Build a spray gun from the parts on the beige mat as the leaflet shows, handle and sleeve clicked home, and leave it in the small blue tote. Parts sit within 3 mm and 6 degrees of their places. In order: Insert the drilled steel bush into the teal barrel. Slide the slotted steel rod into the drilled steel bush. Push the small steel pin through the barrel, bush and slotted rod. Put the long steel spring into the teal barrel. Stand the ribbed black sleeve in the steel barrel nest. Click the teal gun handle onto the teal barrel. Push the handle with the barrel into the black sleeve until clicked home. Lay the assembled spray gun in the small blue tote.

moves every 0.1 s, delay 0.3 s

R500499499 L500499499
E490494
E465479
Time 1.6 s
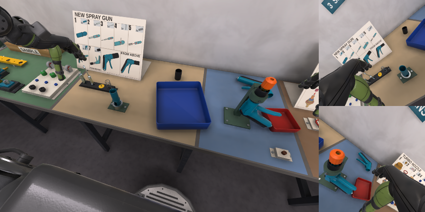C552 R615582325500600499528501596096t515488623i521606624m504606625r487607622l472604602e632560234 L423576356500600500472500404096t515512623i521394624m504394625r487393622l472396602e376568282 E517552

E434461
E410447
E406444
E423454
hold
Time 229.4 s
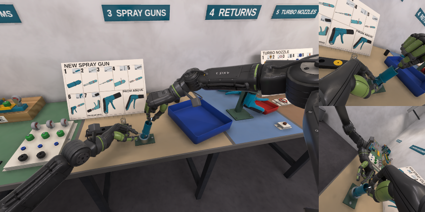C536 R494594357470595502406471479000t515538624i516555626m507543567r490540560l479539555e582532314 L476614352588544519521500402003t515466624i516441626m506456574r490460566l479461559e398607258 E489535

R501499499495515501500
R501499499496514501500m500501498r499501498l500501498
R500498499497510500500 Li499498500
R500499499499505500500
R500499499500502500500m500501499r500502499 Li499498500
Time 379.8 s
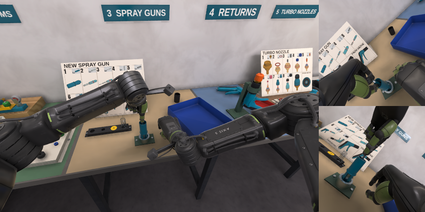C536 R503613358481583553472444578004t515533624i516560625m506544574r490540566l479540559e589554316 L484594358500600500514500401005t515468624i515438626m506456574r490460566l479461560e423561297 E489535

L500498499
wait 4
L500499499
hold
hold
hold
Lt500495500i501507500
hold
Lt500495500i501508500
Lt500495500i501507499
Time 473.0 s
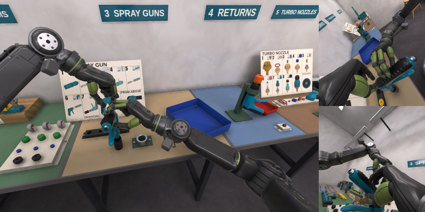C536 R460576336405532499470411535025t515525624i524566625m506565625r490543556l478542551e579605301 L454571349500600500407500463001t515465624i516441625m506456574r490460566l479461559e398555286 E489535

hold
R501499498500500500500 L500500499
R500499498499500500500 L500502499
R500499499 L501503499
R500501499499500499500 L501503498
R500503499 L501504498
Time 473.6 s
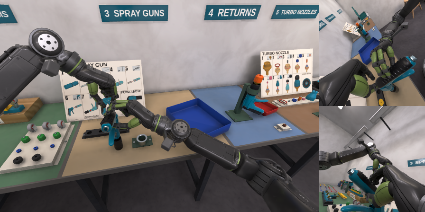C536 R460576335405532499470412536025t515525624i524565625m506565625r490543556l478542551e579605301 L454572349500600500407500463001t515465624i516441625m506456574r490460566l479461559e398556286 E489535

R501504499 L500504499
R501504499 L500504499
R500503499 L500503499
R500501498 L501503499
L501502499
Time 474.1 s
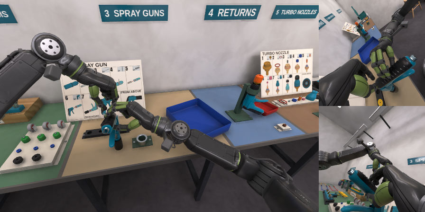C536 R460578336405533498469412537025t514525624i524565625m506565625r490543556l478542551e579606301 L454574349500600500407500463001t515465624i516441625m506456574r490460566l479461559e397557286 E489535

hold
L500499499
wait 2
R500500499 L500501499
R500501499 L500503499
R500503499 L500506499
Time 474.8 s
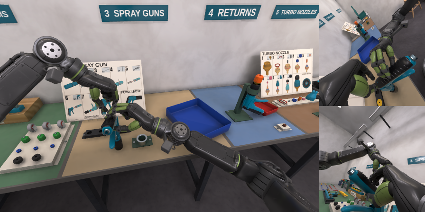C536 R460579335405533498469412537025t514525624i524565625m506565625r490543556l478542551e579606300 L454575349500600500407500463001t515465624i516441625m506456574r490460566l479461559e397558285 E489535

R500504499 L500509498
R500505499 L501511498
R500505499 L501512499
R500506499t503536486m499485494 L500511499
R500505500 L500510499
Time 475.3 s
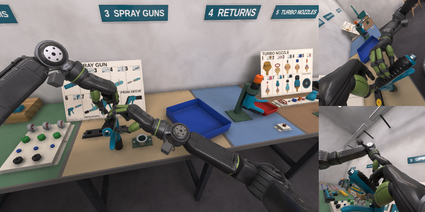C536 R460581335405533499469412537025t514525624i524565625m506565625r490543556l478542551e578609299 L454579348500600500407500463001t515465624i516441625m506456574r490460566l479461559e396561285 E489535

R500504499 L500507499
L500504499
R500499499
Re501497502
L501499499
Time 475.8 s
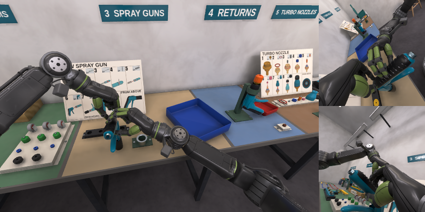C536 R460584336405533499469412537026t515525624i524566625m506565625r490543556l478542551e576612296 L454585348500600500407500464001t515465624i516441625m506456574r490460566l479461559e396564284 E489535

hold
hold
hold
L500499499
R501499499 L500500499
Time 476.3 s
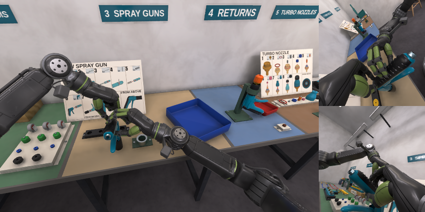C536 R460585336405533499469412537026t515525624i524566625m506565625r490543556l478542551e577611297 L454585348500600500407500463001t515465624i516441625m506456574r490460566l479461559e396564284 E489535

R501500499 L500502499
R500501499 L501503499
R500501499 L501504499
L500504499
R501499499 L500504499
R501499499 L501504499
L501504498
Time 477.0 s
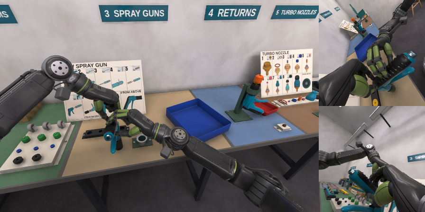C536 R460586336405533499469412537026t515525624i524566625m506565625r490543556l478542551e576612296 L454587348500600500407500464001t515465624i516441625m506456574r490460566l479461559e395565284 E489535

R500499498 L500505498
R500500498 L500505499500499500500
R501501499 L500505499
R501501499 L500505499
R501501499 L501505499
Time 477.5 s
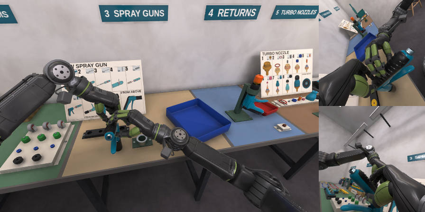C536 R460586336406533499469413538025t515525624i523566625m505565625r490543556l478542551e576612296 L454590348500600500407500463002t515466624i516441625m506456574r490460566l479461559e395567283 E489535

R501502499 L501505499t500499500
R500503500 L500506500
R500503500 L500507501i500501500
L500508501
L500509500
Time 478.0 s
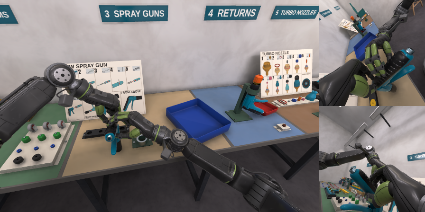C536 R460588336405532498469412537025t516525624i523566625m505565625r490543556l478542551e575614295 L454591348500600500407500463002t515466624i516441625m506456574r490460566l479461559e395567283 E489535

L500511500
L500512501
R500502501 L500513501t500498500
L500514501
L500515501i500499500
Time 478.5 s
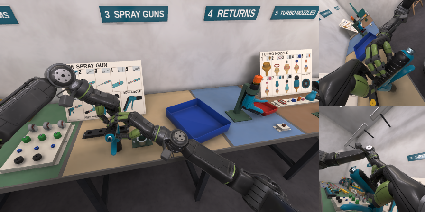C535 R460586335405532499469412537025t516526624i524566625m506565625r490543556l478542551e575612294 L454589347500600500407500463002t515466624i516442625m506456574r490460566l479461559e395565283 E489535

L500517502
L500518502
L500519502t499497500e498507497
R500500502 L500501502
hold
Rt500535486
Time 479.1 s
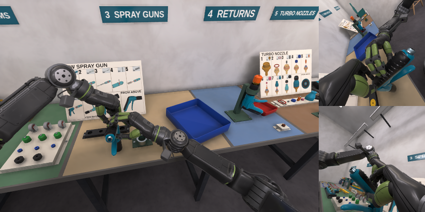C535 R460586335405532499469412537025t516526624i524566625m506565625r490543556l478542551e575612294 L454589348500600501407500463002t516466624i516441625m506456574r490460566l479461559e395565283 E489535

L500501499i500501500
hold
hold
L500499499t500503500i499497500
L500496499t500504500i499496500
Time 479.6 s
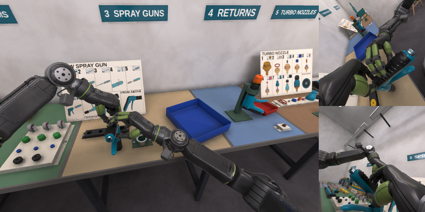C536 R460588335405532499469412537025t515526624i524566625m506566625r490543556l478542551e576614294 L455591348500600500407500463001t515465625i516440626m506456574r490460566l479461559e395567283 E489535

L499488499t500505500i499496500
L498477498
L494466496t500501500i500499500
L488460495
L477460491i500501500
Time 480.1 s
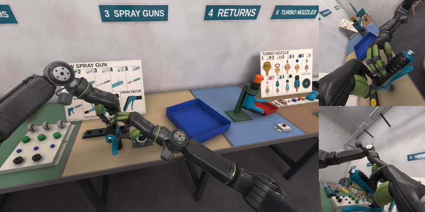C536 R460588336405533499469412537025t514526624i524566625m506566625r490543556l478542551e576614294 L454588348500600500407500463007t515469625i515437626m506456574r490460566l479461559e395565284 E489535

R500498499 L468464488500501500500
R500493499 L463467486
R500487499 L463470486
R502480500 L472478489
R505477502500501499500t503535486m500484493 L484486493
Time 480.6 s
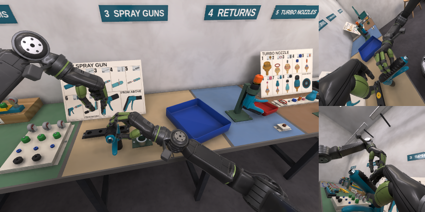C536 R460588335406533499469413537025t514526624i524566625m506566625r490543556l478542551e576614294 L443569344500600500407500463007t515469625i515438626m506456574r490460566l479461559e391556280 E489535

R514478509499502495500 L494492497
R524479518497504491500
R533479525496506487500 L501499499
R538481528496507485500
R538482528495507485500 L501499498501500500500
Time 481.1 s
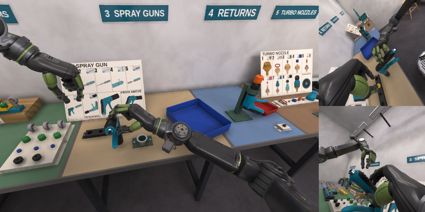C536 R464579339407538500465415539025t514526624i524566625m506566625r490543556l478542551e586596304 L431560341500600500407500463007t515469625i515438626m506456574r490460566l479461559e389552278 E489535

R535485527495507485500
R531488525496508484500
R529492524496509484500
R529494523496509483500t504535486i497482493e500441490
R528497522495510482500
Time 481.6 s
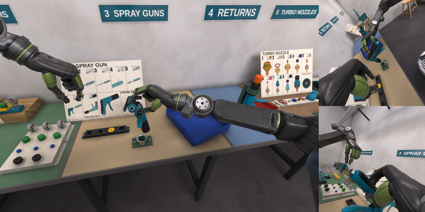C536 R483573353421561505450431552025t514526624i524566625m506566625r490543556l478542551e601555306 L432560340500600501407500463007t515469625i515438626m506456574r490460566l479461559e389553277 E489535

R528499522495511481500 L500499499
R527499523495511481500
R527500523495510481500e481464495
R526500522495510481500e482476499
R526501522495511481500e483486503
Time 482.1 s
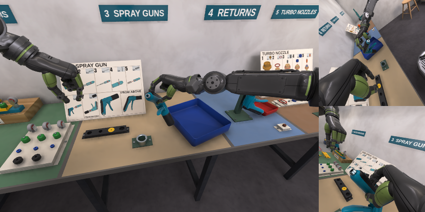C536 R499574366446584510442455568025t514525624i523566625m506566625r490543556l478542551e597526300 L432560340500600501407500463007t515469625i515438626m506456574r490460566l479461559e389553277 E489535

R526502523495511481500e482492507
R526504522494511481500e482498510
R525506522494511481500e480502513
R524510521495510481500e479506515
R524514521496510481500e478509517
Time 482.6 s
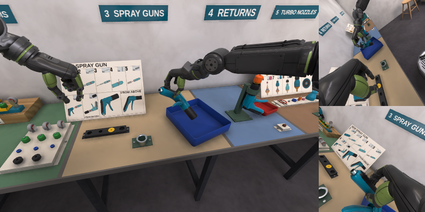C536 R514576379480598507446482582025t514525624i523566625m506566625r490543556l478542551e589519302 L432560340500600501407500463007t515469625i515438626m506456574r490460566l479461559e389553277 E489535

R524520521496511481500e477516520
R523525521497512481500t505536486e477522521
R522527519497511481500e475525521
R520526518497510482500e473527520
R516522514497508486500
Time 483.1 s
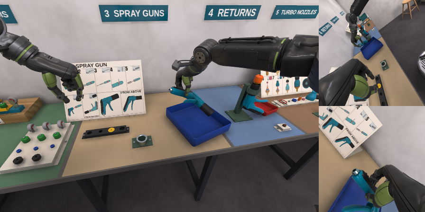C536 R529585391515599499462507592025t514526624i523566625m506566625r490543556l478542551e578526311 L432560340500600501407500463007t515469625i515438626m506456574r490460566l479461559e389553277 E489535

R511515509498505490500
R505506503500503495500t506528488i498477492m499489495
R502503500500501498500t502514494i499489497m500492498
Rt499483507i502509503m501508505r500499502l501499502
Rt499489506i502504503m501504505r500497510l501497509
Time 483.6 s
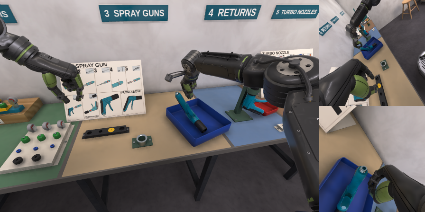C536 R539597398538592490479519596000t516549617i522556622m506553620r490543556l478542551e568534317 L432560340500600501407500463007t515469625i515438626m506456574r490460566l479461559e389553276 E489535

Rt499492505i501502502m500501503
Rt499501502m500497501
Rt500504501i500495500m500495500
Rt500505500m500496500
R501498499500501500500t500490500i500506500m500511500
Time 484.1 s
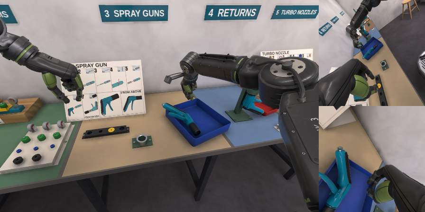C536 R538597399539592490479519596004t515538624i524559625m506555625r490540565l479539559e567535318 L431560341500600501407500463007t515469625i515438626m506456574r490460566l479461559e388553277 E489535

R501499498500503501500t500477500i500520500m501524500
R500499496501507502500t500472500i500524500m500527500
R501500493501512503500
R501499491502516505500i500508500e504504501
R502500490502519506500
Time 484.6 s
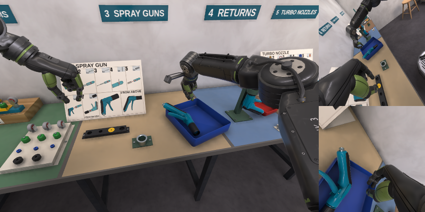C536 R538597399538592489482519597027t515526625i524569626m507569625r490540566l479539560e567535318 L431560341500600501407500463007t515469625i515438626m506456574r490460566l479461559e388553277 E489535

R502500490502520506500
R501500490502520505500
R501500490502520505500
R501500489501520506500
R501500489501520506500
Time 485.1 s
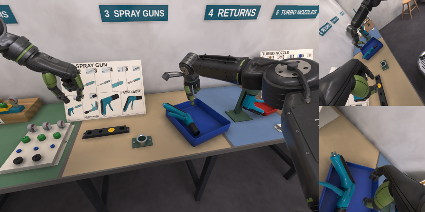C535 R539596393524595482512515598054t515512625i524581626m506581625r490540566l479539560e570533316 L432558340500600501407500463007t515469625i515438626m506456574r490460566l479461559e388550276 E489535

R501500489502521506500
R501500489502520505500e499496499
R502500489501520505500
R501500489501520506500
R501501490502520506500
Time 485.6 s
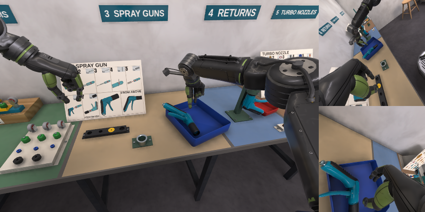C535 R538596388507598479547516587054t515512625i524581626m506581625r490540566l479539560e571531315 L432558340500600501407500463007t515469625i515438626m506456574r490460566l479461559e388550276 E489535

R502502490502519505500
R502503490501519505500
R501504490501518505500
R501505491501518505500e502500499
R502507492502517505500
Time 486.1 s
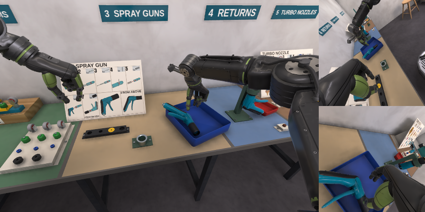C536 R538600384490598483573519565054t515512625i524581626m506581625r490540566l479539560e573534316 L432560341500600501407500463007t515469625i515438626m506456574r490460566l479461559e388553277 E489535

R502508493502516505500
R502511493501515504500
R501511494501514504500
R501510496501512503500
R501507497501508502500
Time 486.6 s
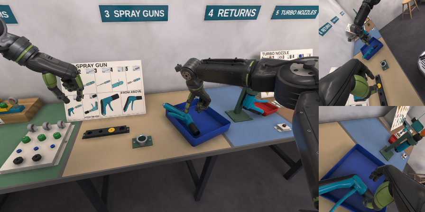C535 R539602379476597491588525539054t515512625i524581626m506581625r490540566l479539560e576533314 L432558340500600501407500463007t515469625i515438626m506456574r490460566l479461559e388551276 E489535

R501504497500505502500
R501501498500502501500
hold
hold
R500502499
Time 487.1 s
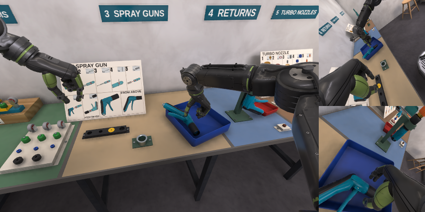C535 R539606378471596496592529524054t515512625i524581626m506581625r490540566l479539560e577535315 L432558340500600501407500463007t515469625i515438626m506456574r490460566l479461559e388551276 E489535

R499505498499500500500
R499511498497500499500
R499516498496500499500t500502500
R500519498496501499500t501510499i500495499m500495499r500500499l500500499
R500517499t500502500i500499500m500499500r500500501l501500500e492508504
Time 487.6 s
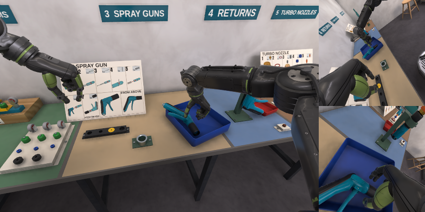C535 R539609378472596494593529524054t515512625i524581626m506581625r490540566l479539560e576536315 L432558340500600501407500463007t515469625i515438626m506456574r490460566l479461559e388551276 E489535

R500514499499500500500t501513498i499493499m500493499r500500499l500500499
R500510499t499497500i500501500m500501500r500500501l500500501
R500507499
R500504499
hold
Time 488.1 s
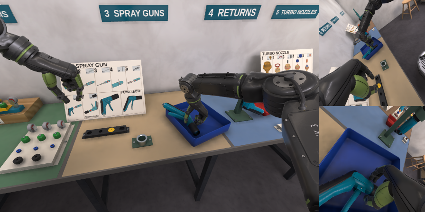C536 R538620378472596491593529522039t516522624i523576625m506576625r490540565l479539559e573542318 L431560341500600501407500463007t515469625i515438626m506456574r490460566l479461559e388553277 E489535

Rl500500499
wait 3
R501499499
hold
R501499499
hold
hold
Rt500505500i500495500m500496500
